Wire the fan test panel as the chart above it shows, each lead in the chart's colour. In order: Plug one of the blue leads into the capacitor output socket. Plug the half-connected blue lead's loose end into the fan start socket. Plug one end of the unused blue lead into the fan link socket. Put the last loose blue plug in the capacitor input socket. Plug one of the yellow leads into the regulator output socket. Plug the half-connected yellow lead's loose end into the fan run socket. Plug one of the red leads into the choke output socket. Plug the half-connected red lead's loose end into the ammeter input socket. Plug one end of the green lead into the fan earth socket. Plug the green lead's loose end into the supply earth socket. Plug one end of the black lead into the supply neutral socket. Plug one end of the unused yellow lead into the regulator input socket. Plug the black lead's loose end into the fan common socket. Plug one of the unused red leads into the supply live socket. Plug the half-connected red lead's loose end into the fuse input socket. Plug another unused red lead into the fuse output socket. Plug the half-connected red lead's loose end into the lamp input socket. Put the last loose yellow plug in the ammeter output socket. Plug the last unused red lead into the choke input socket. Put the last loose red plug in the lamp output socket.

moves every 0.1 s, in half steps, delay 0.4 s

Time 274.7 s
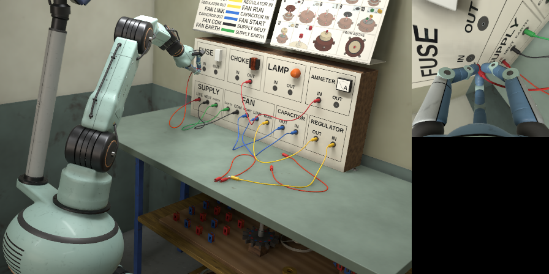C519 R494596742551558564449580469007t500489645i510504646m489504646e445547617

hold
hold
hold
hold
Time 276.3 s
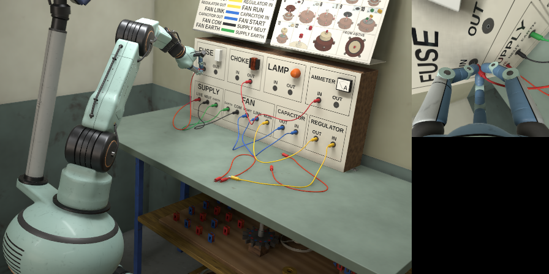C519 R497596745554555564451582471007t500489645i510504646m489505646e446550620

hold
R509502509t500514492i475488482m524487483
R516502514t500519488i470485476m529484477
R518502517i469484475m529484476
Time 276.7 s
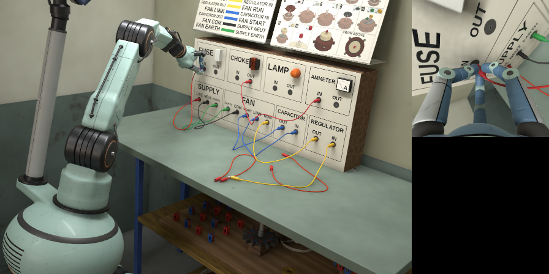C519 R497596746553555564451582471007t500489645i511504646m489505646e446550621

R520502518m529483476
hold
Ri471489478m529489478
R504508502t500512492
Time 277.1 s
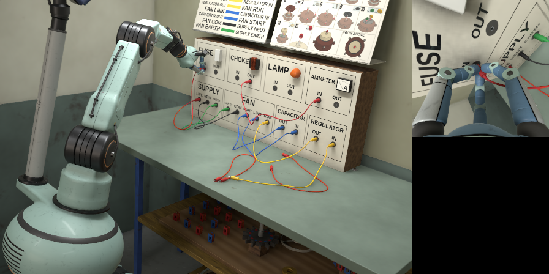C519 R498596747553555564451582471005t500491644i510505646m490505646e447551622

R497508496
R494508493
R494508493
R496506494499500502500t500513492
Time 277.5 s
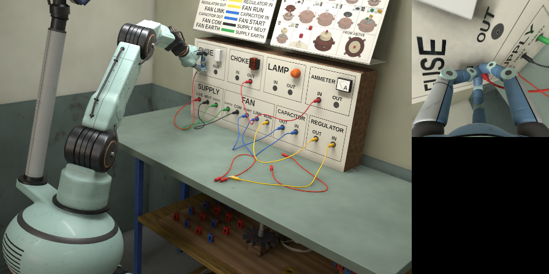C519 R500595748553555564451582471000t500496641i509500644m490500644e447553624

hold
hold
R499506497i472489478m529491479
Rt500508496i480492486m522494486
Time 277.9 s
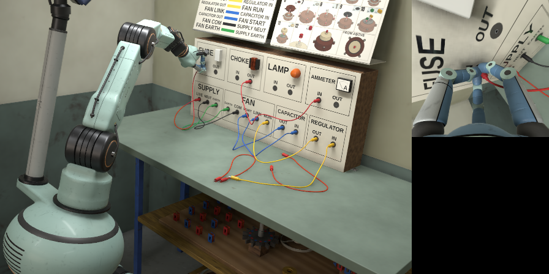C519 R500595748554554565451582472001t500495641i509498645m490498644e447552623

Rt500497502i495501496m507503496
Rt500487505i507508502m495510502
R495508496t500485505i510510502m492512502
R493504492i510510503m492512503
R485492480500502500500t500492502i505508501m495508501
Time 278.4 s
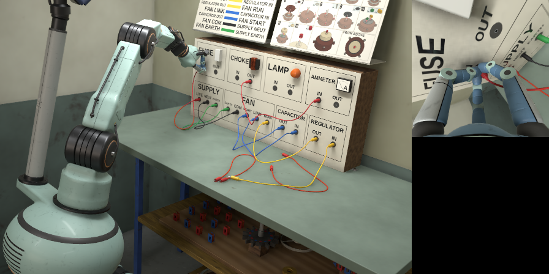C519 R499595748553554565450582472001t500494641i509498645m490498644e447552623

R475484464499504502500t500494501i501504500m498502500
R463482432497508505500t500498500
R460484402498514510500t500501500
R469492382497520512500
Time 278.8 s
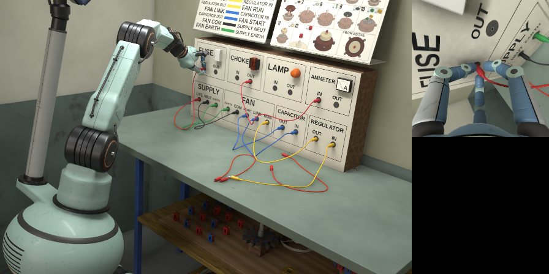C519 R498596747553555565450582471021t500482646i517507646m483509646e447551622

R482504379494524513500
R493516378493528514500
R499520380492528516500
R504524378493532519500
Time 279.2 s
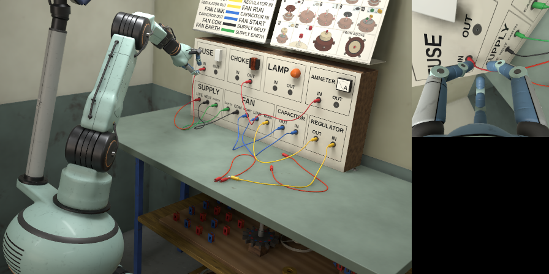C519 R492593733555557561446580474027t500478647i518511647m481511646e443542610

R508524380493532519500t500505500i496498500m504498500
R511528382492534518500
R514530381492534518500t500505500i496497500m504498500
R518530382492536521500t500505500i496497500m504498500
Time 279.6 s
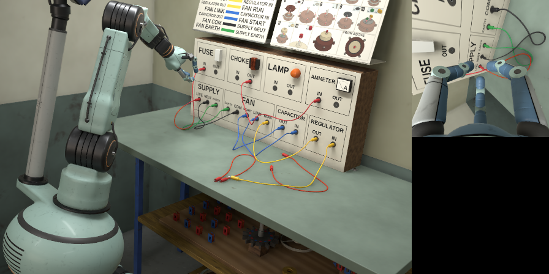C519 R489595706559564548434573483027t500479647i518511646m481511646e441534592

R520530381492536521500t500504500i496497500m504498500
R521532384491536520500t500501500i499500500m501499500
R524534383492536521500t500506497i493496496m507496496
R525536386492536521500t500501500i499500500m500499500
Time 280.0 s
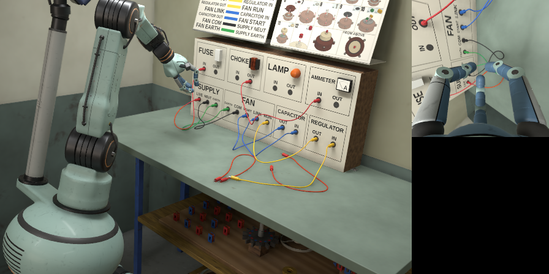C519 R491601680560574531423564497018t500484647i515509647m485509647e439530578

R527538387492536518500t500505498i494497497m506497497
R528540387492534518500t500508496i490494495m510494495
R531540386493532519500t500510494i487492492m513493492
R535542388494530517500t500496502i504502503m497502503
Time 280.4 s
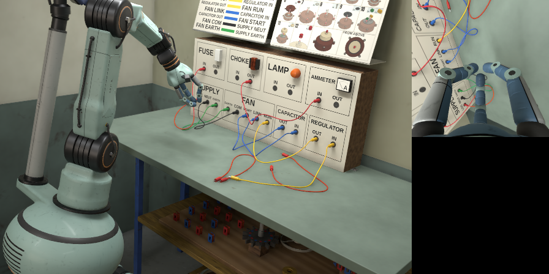C519 R496608654554583513416552516009t500488646i511506646m489507646e435528568

R536546391493530514500
R538554396493528514500
R540560404494524513500m498501501
R540572419495522511500
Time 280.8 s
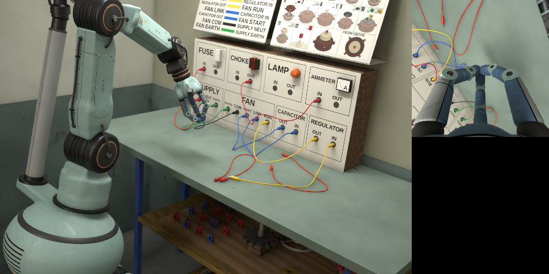C519 R502617629543590497416541535000t500493644i506503644m494504643e429528564

R536578437496518509500
R527566462497510505500
R515546483497504501500
R504522495498502499500
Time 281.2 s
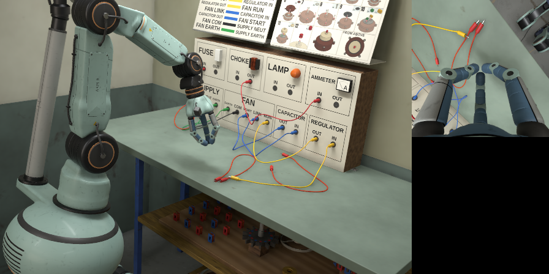C519 R509628606531594486420533550007t500489646i510506647m490506646e428528570

R500508500
hold
hold
R503506488
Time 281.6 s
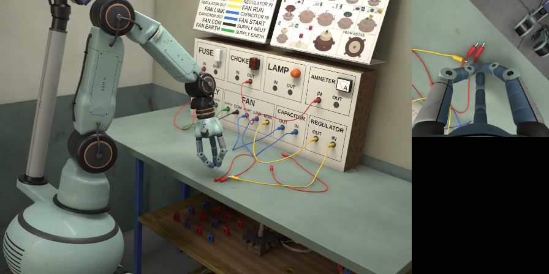C519 R515642597525595482423531556007t500488646i510506647m490506647e437529577

R507512477
R507516470500502500500
R506516474
R501516483
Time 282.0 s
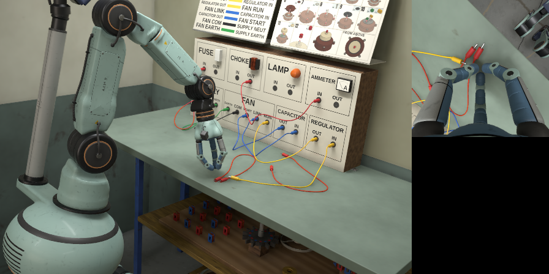C519 R515643597525595482424531557007t500488646i510506647m490506647e438530577

R501516494
R500514500
R500510500
R500506500
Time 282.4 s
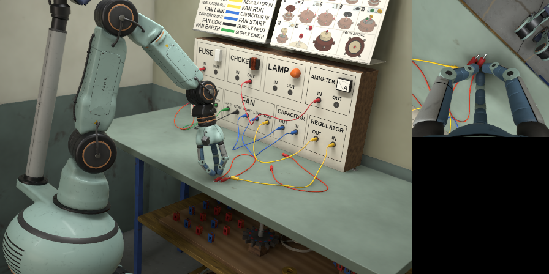C519 R516646592525595482424531558007t500488646i510506647m490506647e439530578

hold
R500502500499500502500
hold
hold
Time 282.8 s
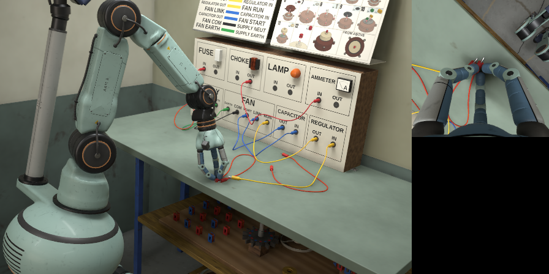C519 R516649591525595482424531557007t500488646i510506647m490506647e441530579

R493502506t500499501
R483502512
R474504517
R470504521
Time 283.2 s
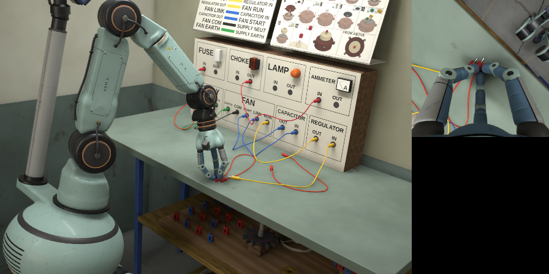C519 R516649591525595481424531557007t500488646i510506647m490506647e441530579

R473506520t500504498
R480506515t500499498i505503500m495503500
R488494507
R493484506t500496500
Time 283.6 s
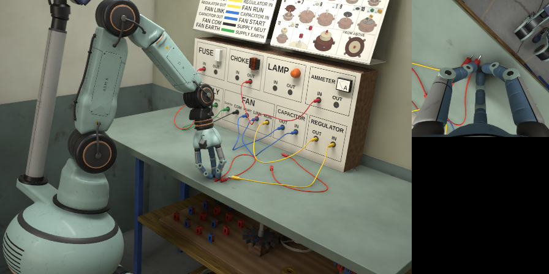C519 R513649593525595481424531557011t500484648i510506647m490506647e439530578

R496472505t500498500
R496464505
R494458504
R494456504
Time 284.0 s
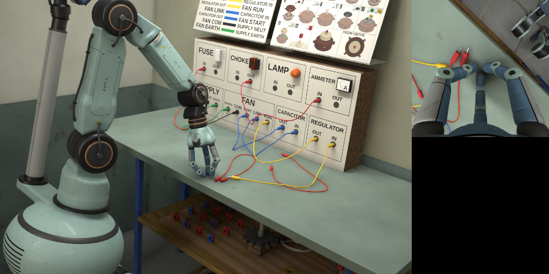C519 R509649596525595481424531557015t500484646i513508647m487508646e437530577

R496470503
hold
hold
hold
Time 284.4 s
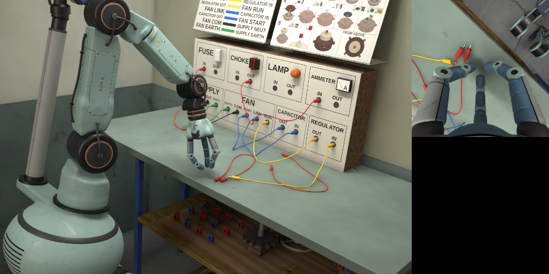C519 R508641597525595481424531557019t500482646i515509647m485509647e432529574

R504484502502500501500t500505500i495497500m504497500
R514466504505502503500
R533458513517506506500t500505500i495497500m505497500
R553462523531512510500t500505500i495497500m505498500
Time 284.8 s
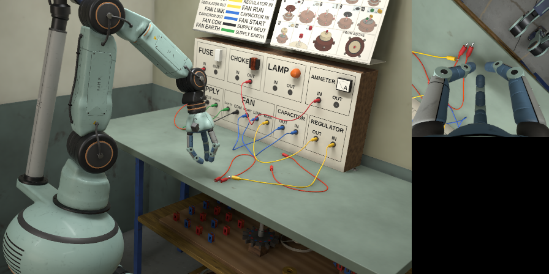C519 R507638597524595481424531557019t500482646i515509647m485509647e430528573

R565484526540514514500t500505500i495497500m505498500
R564510528543514516500t500505500i495497500m505497500
R554540525541512512500t500505500i495497499m505497499
R539556520535512510500t500501500i497499499m502499499
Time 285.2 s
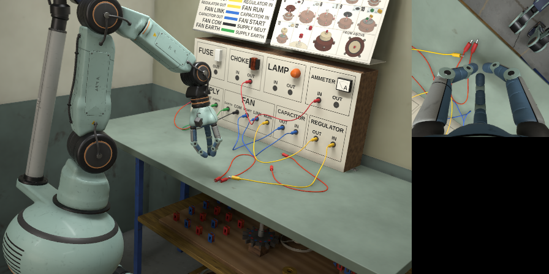C519 R511632599522597487425525561010t500487647i511506647m488506647e429528573

R520550514523508507500t500504498i493496497m506496497
R507536508512504503500t500505497i493496496
R500520504t500505498
Rm506497497
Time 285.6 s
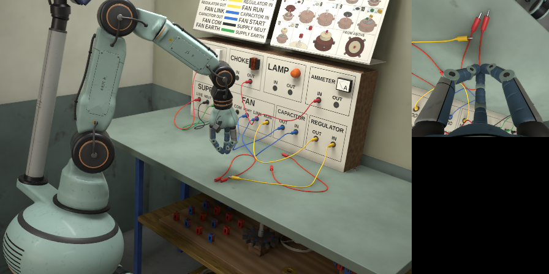C519 R523633605511598514430498572000t500492647i507504648m493504647e441530579

R498502499
hold
R498502499
R498512495
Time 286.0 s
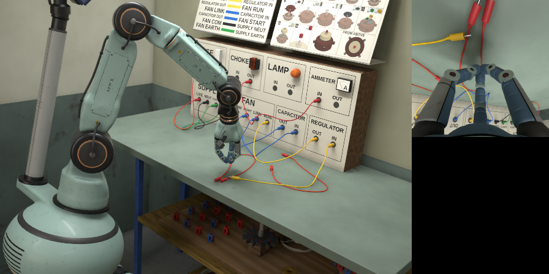C519 R526641608509597525434487574000t500492647i506503648m493504647e449533580

R495522491
R496528489
R496526489499500502500
R497522492
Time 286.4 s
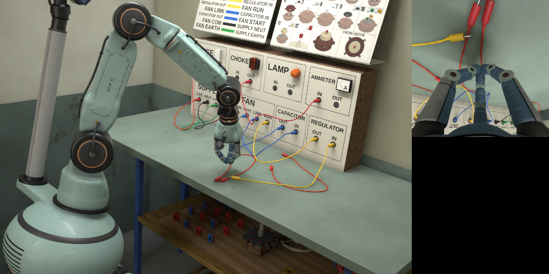C519 R526642608509597525434487574000t500493647i506503648m493504647e449532580

R499518497t500504498
R500514500
R500510500
R500506500t500512493i483491489m516490489
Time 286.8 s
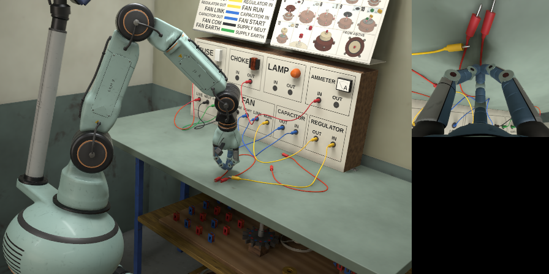C519 R525647606508597525433487573000t500493647i506503648m493504647e451533581

Rt500521486i473484478m527484478
Rt500525483i469481472m531482472
hold
hold
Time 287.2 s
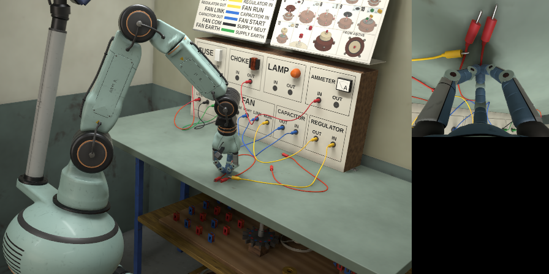C519 R525649605508597524433487573000t500493647i506504647m493504647e453534581

R500504504
R495502511
R489502519
R482502529
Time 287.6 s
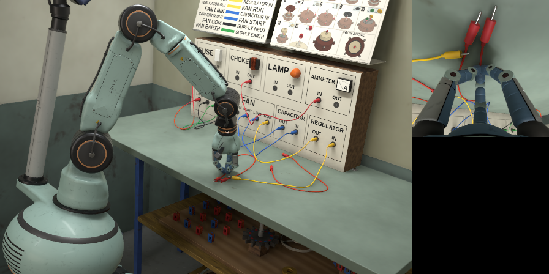C519 R525650605508597524433487573000t500494646i505503647m495503647e453534581

R476502537
R473502545
R472502546
R469502547
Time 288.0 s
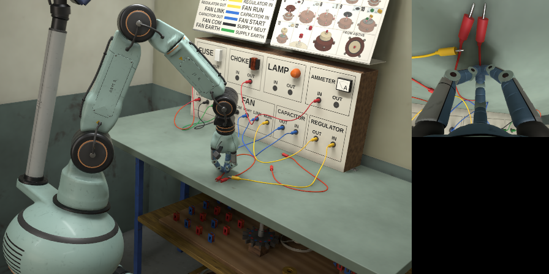C519 R523650608508597524434487574000t500494646i505503647m495503646e452534581

R471502544
R475502539
R481502531
R485502522
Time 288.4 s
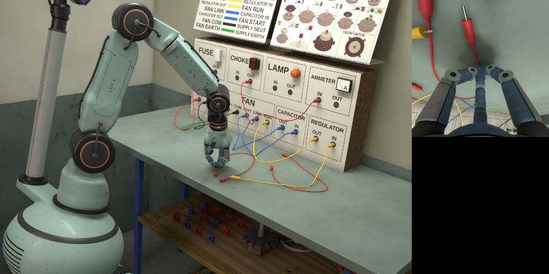C519 R518650617508597524434487574000t500494646i505503647m495503646e449533582

R490498513t500520486i474484477m526485477
R496490505t500507494i488493490m512493490
R498478499t500492499i505503498m495503498
R499466497t500489501i511506500m490506500
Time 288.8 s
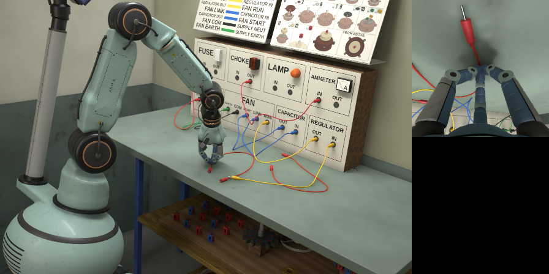C519 R513650624508597524433487574000t500494646i505503647m494503646e447532582

R498458495
R498452495i507504502
R498464495
R499484497t500499500
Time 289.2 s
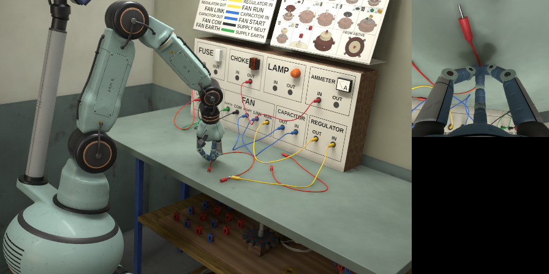C519 R512646625508597524433487573002t500490645i507504645m492504645e445532581

hold
hold
R501502498500502500500
R503504493496508500500
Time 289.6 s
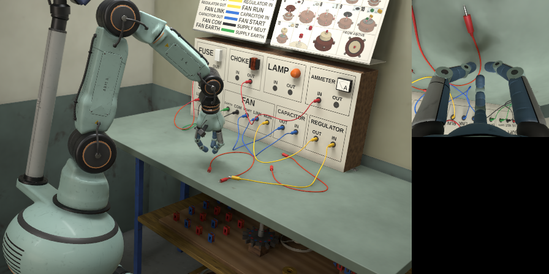C519 R512638624508597524433487574019t500483647i515509647m484509646e440530579

R508506488490518502500
R509508486485532504500
R509508486477546507500
R507508486472554507500
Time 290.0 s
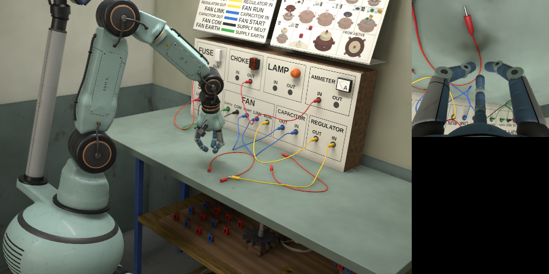C519 R512638623508597524435487575020t500482647i515509647m484509646e440530579

R509508486470558508500
R509508486470560508500
R510508487472558507500
R509508486480544506500
